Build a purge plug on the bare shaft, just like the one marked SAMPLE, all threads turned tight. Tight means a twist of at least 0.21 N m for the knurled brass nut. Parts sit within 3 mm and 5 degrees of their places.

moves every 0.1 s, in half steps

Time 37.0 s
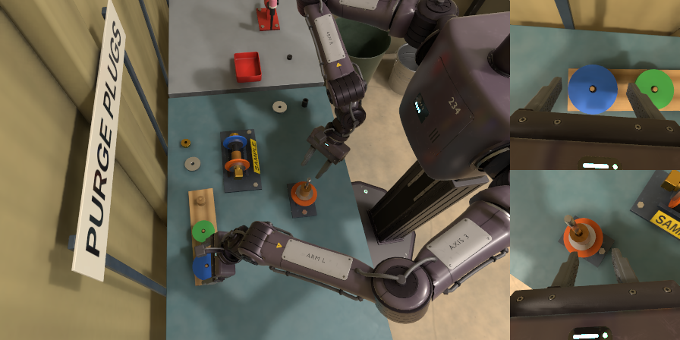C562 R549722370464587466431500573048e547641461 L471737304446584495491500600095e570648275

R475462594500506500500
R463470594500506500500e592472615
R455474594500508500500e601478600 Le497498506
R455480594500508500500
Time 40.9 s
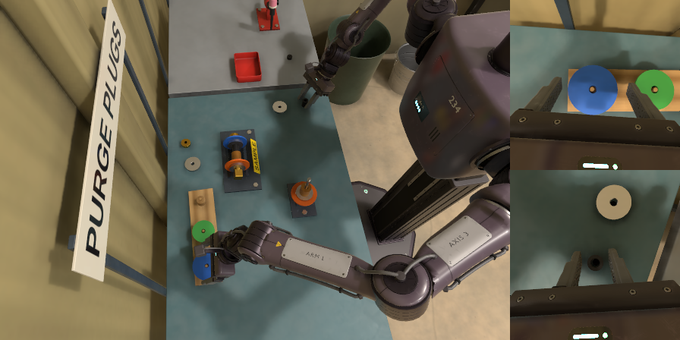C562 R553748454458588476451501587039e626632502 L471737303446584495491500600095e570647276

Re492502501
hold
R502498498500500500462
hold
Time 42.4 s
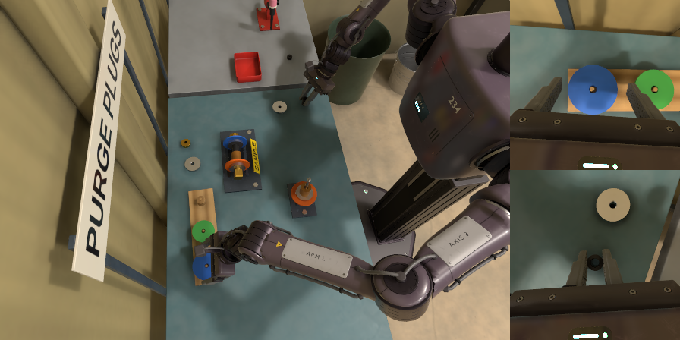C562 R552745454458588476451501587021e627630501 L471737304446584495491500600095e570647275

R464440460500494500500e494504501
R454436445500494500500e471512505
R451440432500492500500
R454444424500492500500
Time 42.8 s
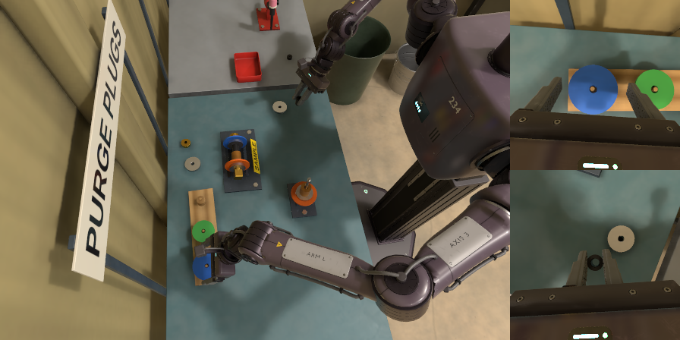C562 R543732443460588473446501584021e622632502 L471737303446584495491500600095e570647276

R459448419500492500500
R467448414500492502500
R476450413502492502500
R484452408500494500500
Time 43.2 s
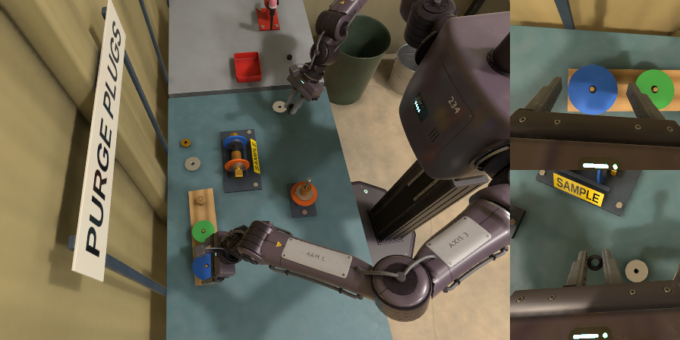C562 R535721424461587471441500581021e605636502 L471737304446584495491500600095e570647275

R489454404500494500500
R497456403500492500500
R505460404500492500500e384494455
R513464403500492500500
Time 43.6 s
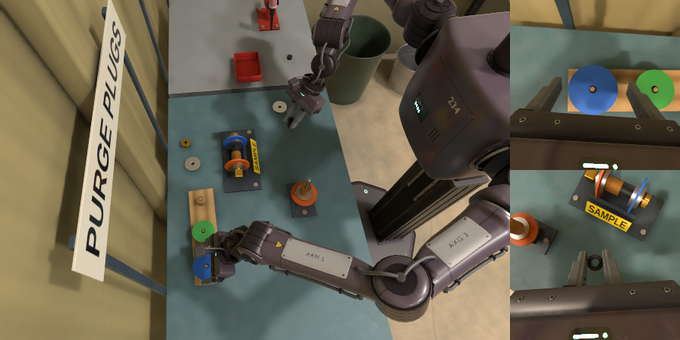C562 R534712403463587469437500578021e581637495 L471737303446584495491500600095e570647275

R517466401500494500500
R525470400500494500500
R529472401500492500500
R531478399500492500500e408472391
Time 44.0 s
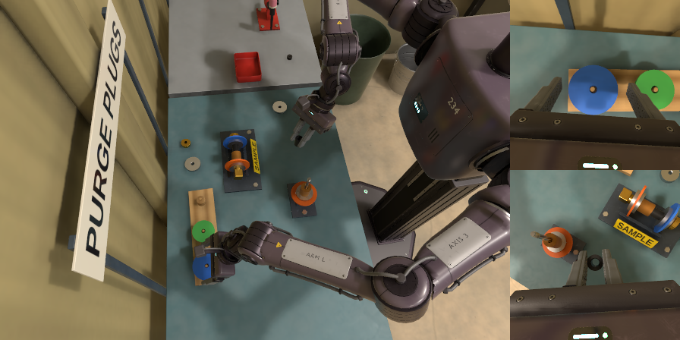C562 R538705382464588467433500574021e557634477 L471737303446584495491500600095e570647275

R531484401500494500500e419472382
R529492405500494500500e438482386
R526498412498492500500
R515500435
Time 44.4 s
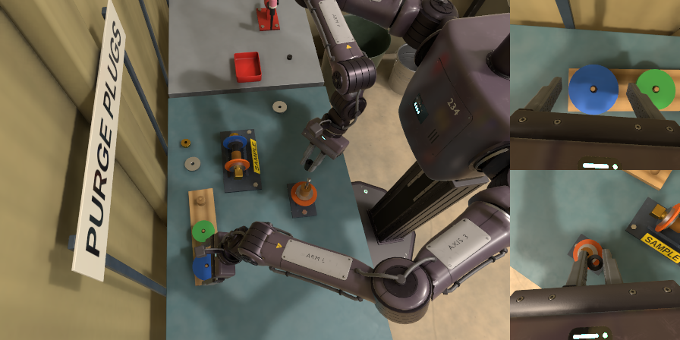C562 R544703361466588466429500571021e543629453 L471738303446584495491500600095e570648275

R506502460
R504502484500498500500
hold
hold
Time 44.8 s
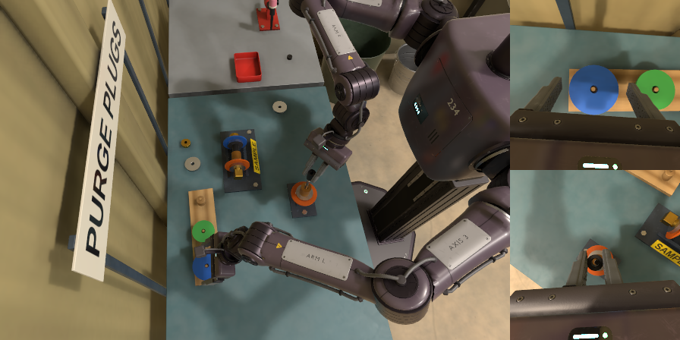C562 R544704356467588465428500570021e541629447 L471737303446584495491500600095e570648275

hold
hold
R502500500
R502500502 L504498502
hold
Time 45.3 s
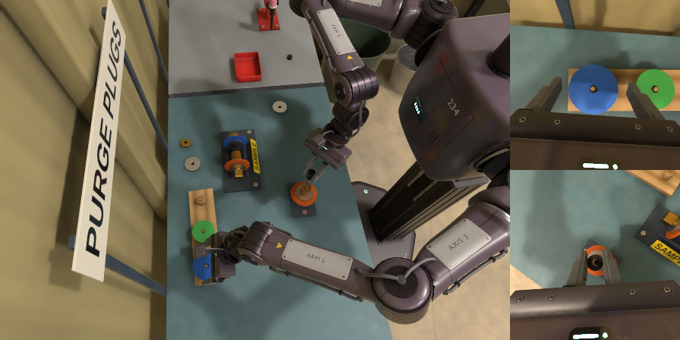C562 R544704356467588465428500570021e541629447 L471737303446584495491500600095e570648275

R504500502 L502498502
hold
hold
hold
R502506502
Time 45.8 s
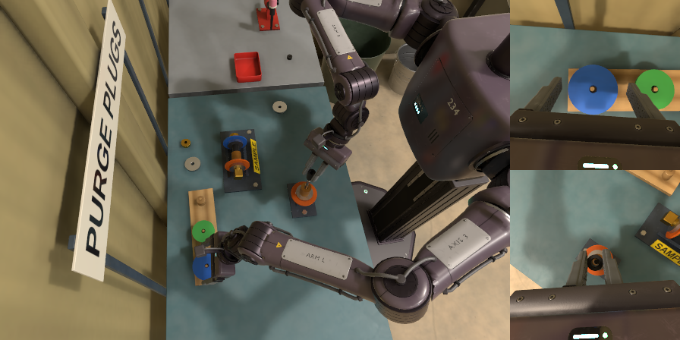C562 R544704356467588465428500570021e541630447 L471737303446584495491500600095e570648275

R502514502
R502520502
R502524500
R502536500
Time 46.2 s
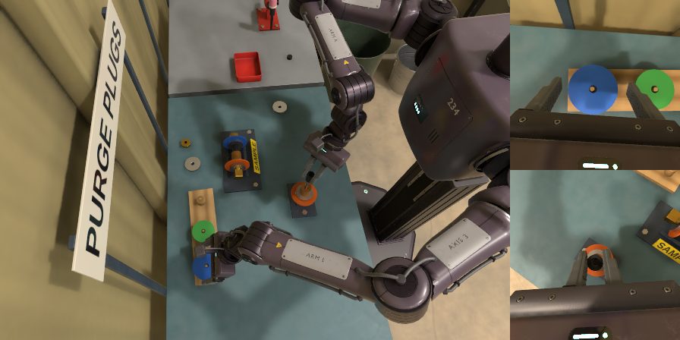C562 R544709356467588465428500570021e541632447 L471737303446584495491500600095e570648275

R502550500
R502554502
R502548502
R502534502
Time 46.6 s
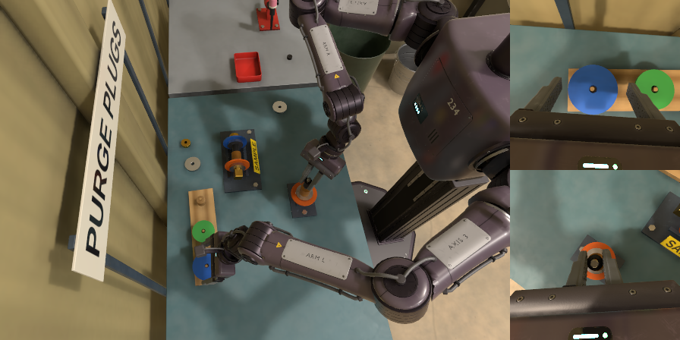C562 R544720356467588465428500570021e541640448 L471737303446584495491500600095e570648275

R504520500500500500517
R504508500
hold
hold
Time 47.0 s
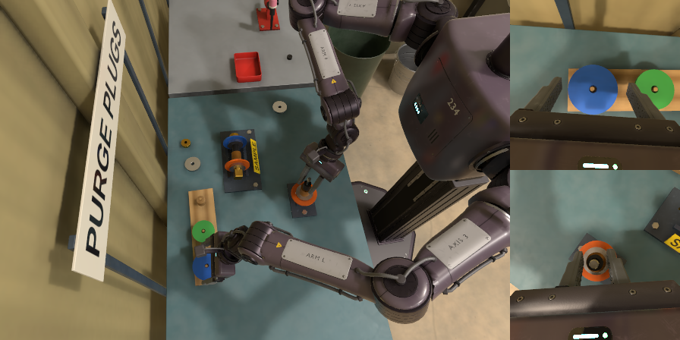C562 R544723356467588465428500570038e541642448 L471737303446584495491500600095e570648275

hold
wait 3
R502496500
hold
hold
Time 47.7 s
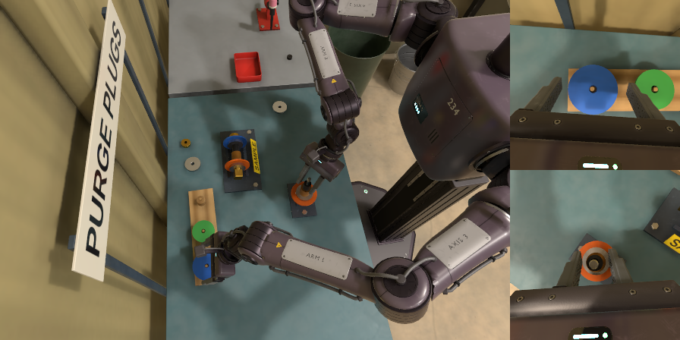C562 R544722356467588465428500570038e541641448 L471737303446584495491500600095e570648275

hold
R513494511500500500532
R523488527500502500500
R529486548500510500500
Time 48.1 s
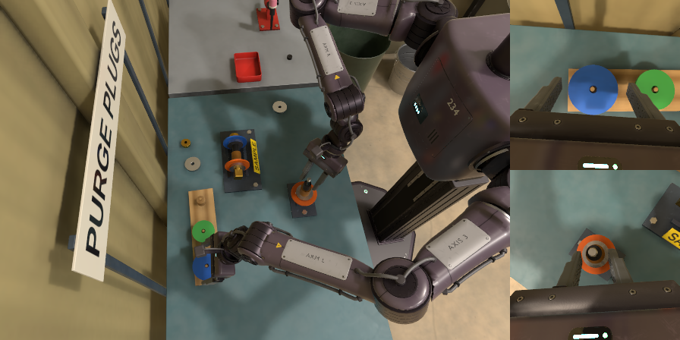C562 R547721360466588466429500571045e542641450 L471737303446584495491500600095e570648275

R529490568500522502500
R517500584500530500500e517494548
R501512595500536500500e525498561
R489520599500538500500e536504572
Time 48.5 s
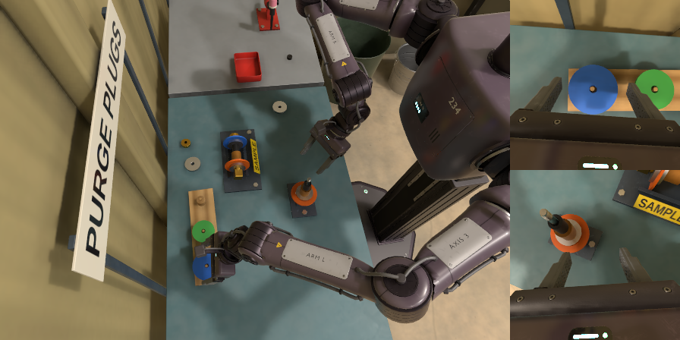C562 R550721376460587473445500583070e546640460 L471737303446584495491500600095e570647275

R483524599500538500500e546506576
R479524596500538500500e552504576
R479526594502538500500e556506571
R478528592502538500500e561506569
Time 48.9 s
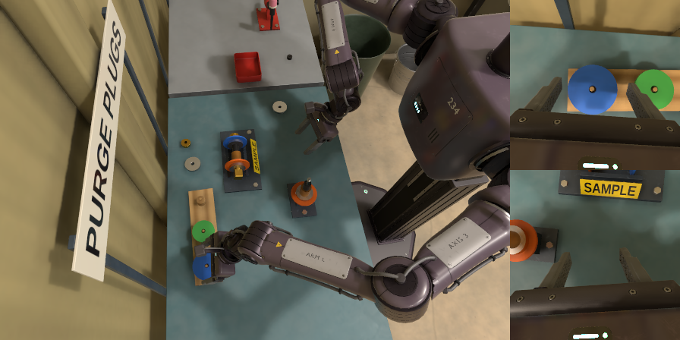C562 R545727398454588486471500596070e557641477 L471737304446584495491500600095e570647275

R477528594500538500500e569498566
R475530594500538500500e568498558
R474528592500538502500
R476528592500538500500
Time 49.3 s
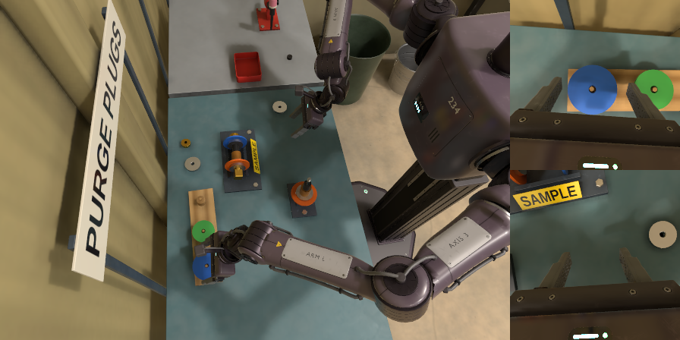C562 R539734418452588499500501600070e572641490 L471737304446584495491500600095e570647275

R475530594502538500500
R476530592502538500500
R476528590500538500500
R476528586500536502500
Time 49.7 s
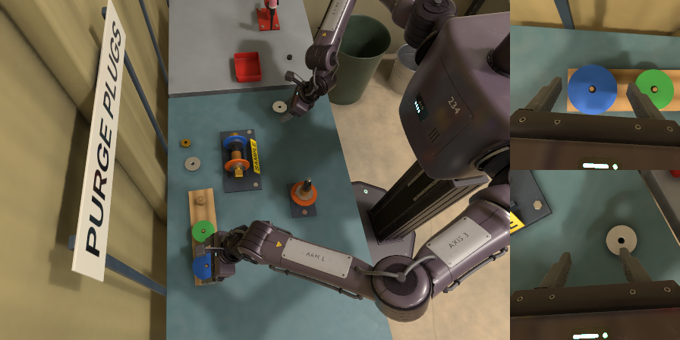C562 R533740439454588514529500596070e583641496 L471737304446584495491500600095e570647275

R479526580500534502500
R485518559500524500500
R492510535500516500500
R496504516
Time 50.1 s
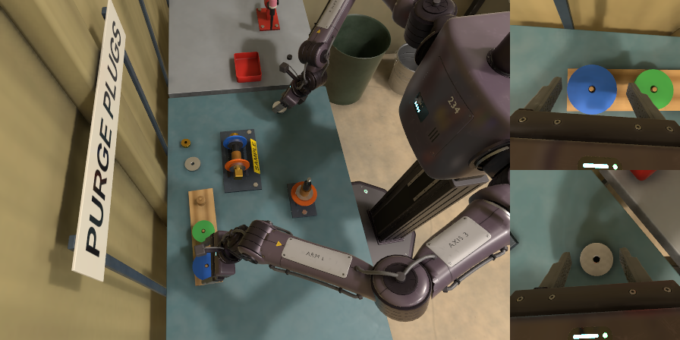C562 R529745453457588523548500588070e586641497 L471737304446584495491500600095e570647275

hold
hold
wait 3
R502498496 L504498496
hold
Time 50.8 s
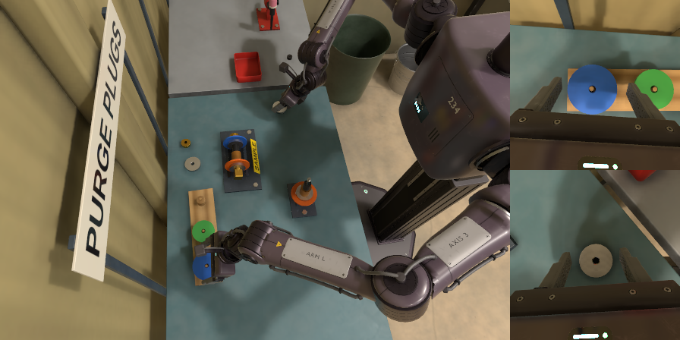C562 R529745452457587523548500588070e586641497 L471737304446584495491500600095e570647275

L502498498
hold
R502498500
R502504500
R502512500e483498490
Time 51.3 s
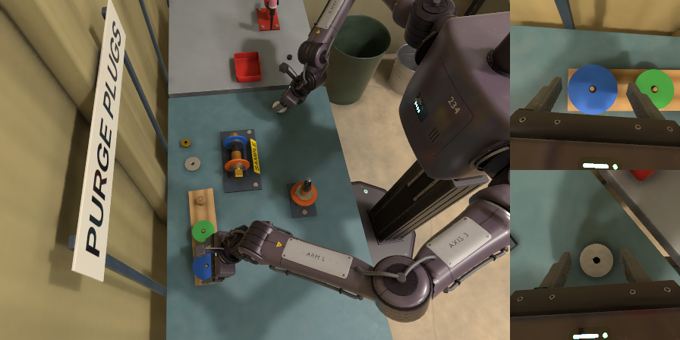C562 R529746452457587523547500588070e585641497 L471737304446584495491500600095e570647275

R502520500e481502490
R500520500
R504516500
hold
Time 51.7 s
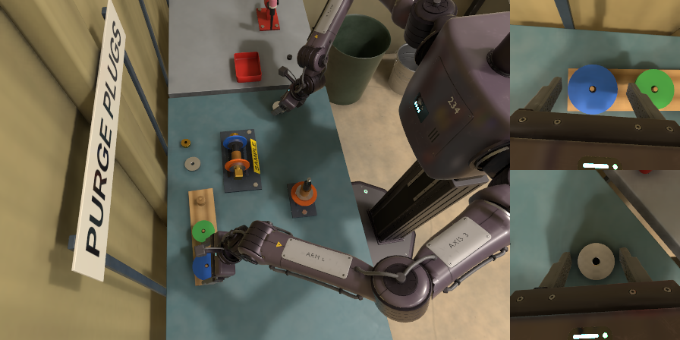C562 R529750452457587523548500588070e583642496 L471737304446584495491500600095e570647275

hold
hold
R500498500500500500460
R500498500500500500460
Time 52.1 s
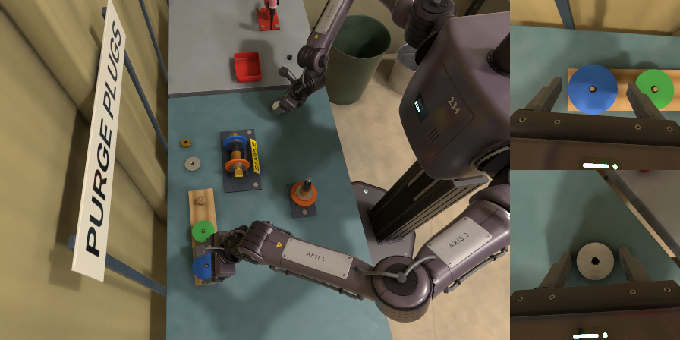C562 R529750453457588523547500588070e583642496 L471737304446584495491500600095e570647275

R502498498500500500460
hold
R502498500500500500460
R502498500500500500490
R502498500502500500490
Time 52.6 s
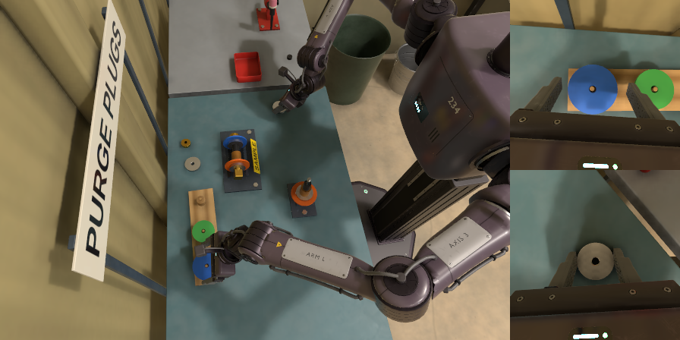C562 R529750453457588523547500588052e583642496 L471737304446584495491500600095e570647275

R502498498502500500490
hold
hold
hold
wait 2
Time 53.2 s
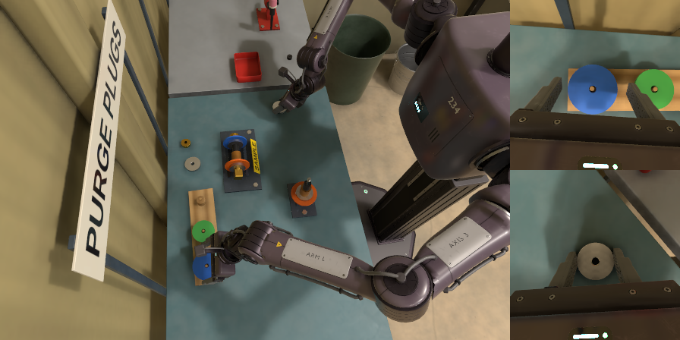C562 R529750453457587523548500588052e582642496 L471737304446584495491500600095e570647275

R502486498500498500500
R503468492500492500500
R505446472500482502500
R510432449500472502500
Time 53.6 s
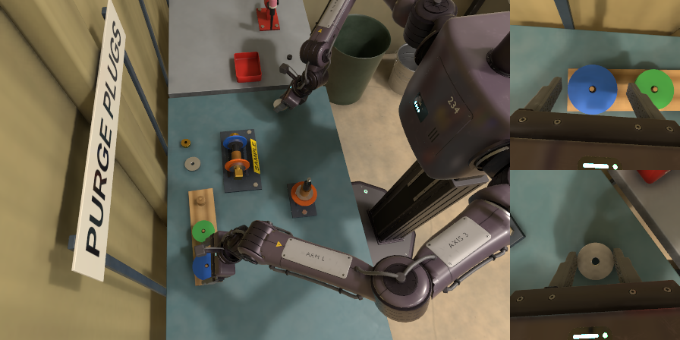C562 R530742449455587519539500592052e586640497 L471737304446584495491500600095e570647275

R512430429500468500500
R511434417500466500500
R512440409500464500500
R514444407500462500500e445486474
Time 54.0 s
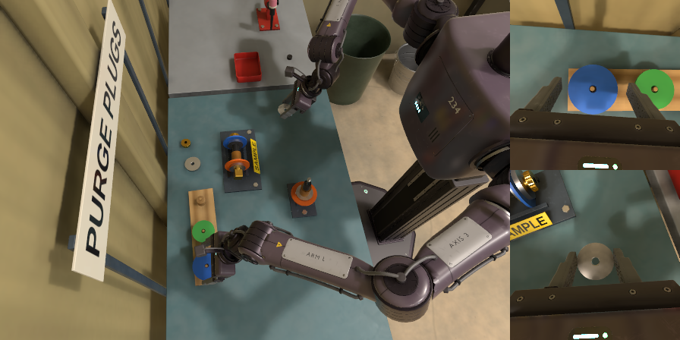C562 R532728430452587506513500599052e583639496 L471737303446584495491500600095e570647275

R517448405500462500500e434484464
R517450403500464500500e424484457
R517452401500464500500e423486449
R517454401500464500500
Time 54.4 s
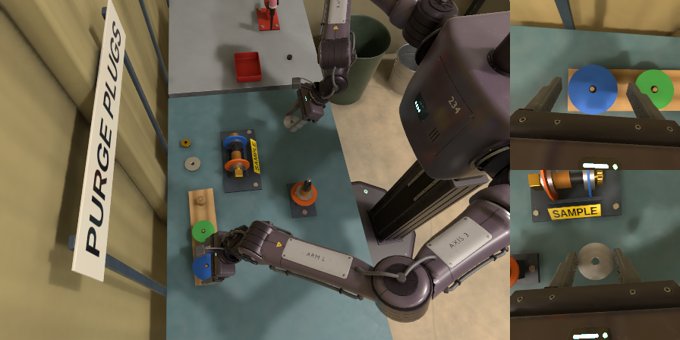C562 R535719412452587494488500599052e568635487 L471737303446584495491500600095e570647275

R517458399500464500500
R517460399500464500500
R520462398500464500500
R520466396500464500500e444476421
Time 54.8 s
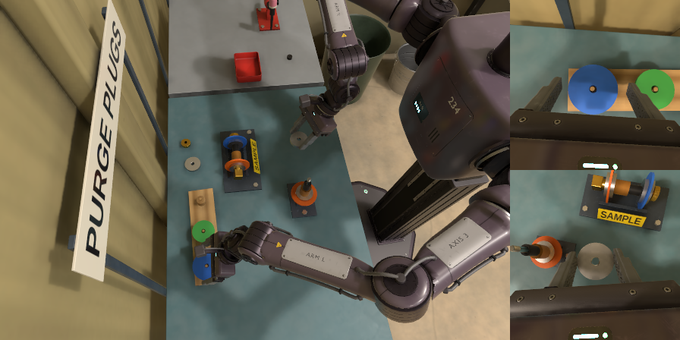C562 R539709387456587480458500591052e553631472 L471737303446584495491500600095e570647275

R522472396500464500500e453478420
R522478396498464500500e464488430
R521486400498464500500
R518494409500468500500
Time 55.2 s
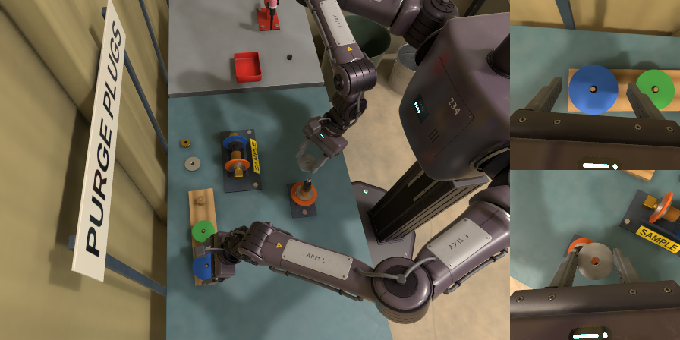C562 R543705364463587469435500576052e544628455 L471737303446584495491500600095e570647275

R516502433500476500500
R511504459498486500500
R506502483498494500500
hold
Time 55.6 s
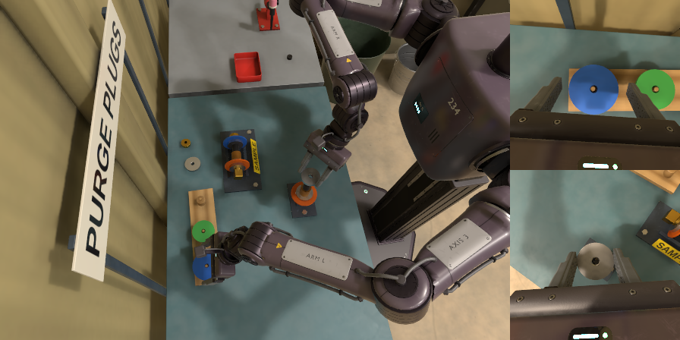C562 R545706356466588465428500570052e541629447 L471737303446584495491500600095e570647275

hold
hold
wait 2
R502498502
R502500504 L502498502
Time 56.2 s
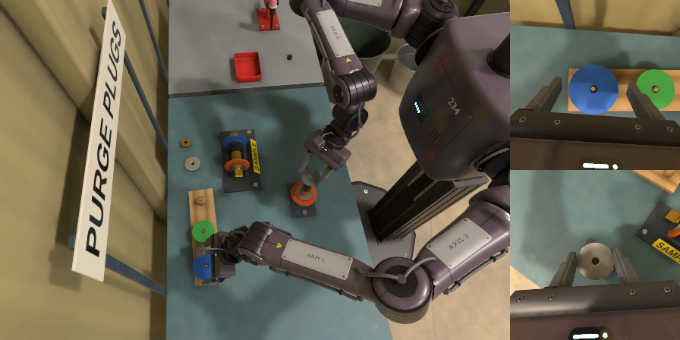C562 R544706356467588465428501570052e541629447 L471737303446584495491500600095e570647275

hold
hold
hold
R504506500 L504502500
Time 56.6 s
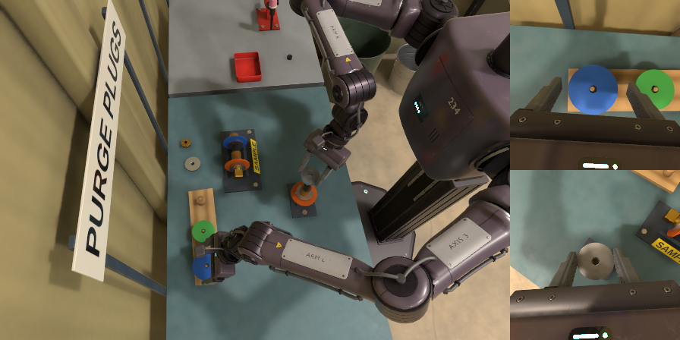C562 R544706357467588465428501570052e541629448 L471737303446584495491500600095e570647275

R504514500 L504506500
R502518502 L502512500
R500520502 L500518500
R502528502 L502520500
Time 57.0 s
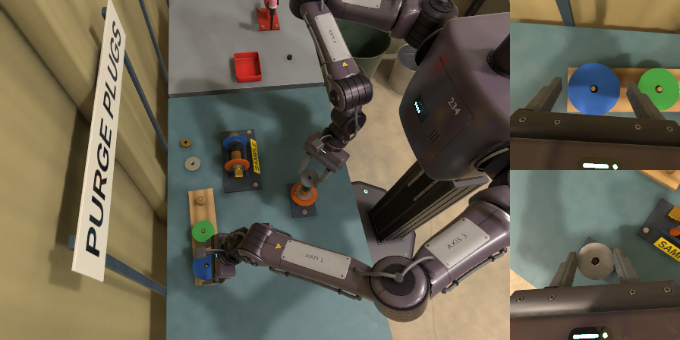C562 R544711357467588465428500570052e541632448 L471740303446584495491500600095e570649276

R504536500 L504518500
R504530500 L502512500
R502518500 L502506500
R502506502 L502502500
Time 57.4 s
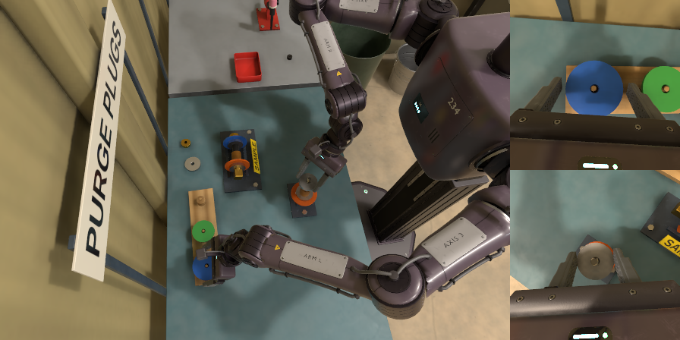C562 R545717357467588465428500570052e541636448 L471744303446584495491500600095e570651277

hold
hold
R502500500500500500518 L504498502500500500460
L504498502500500500460
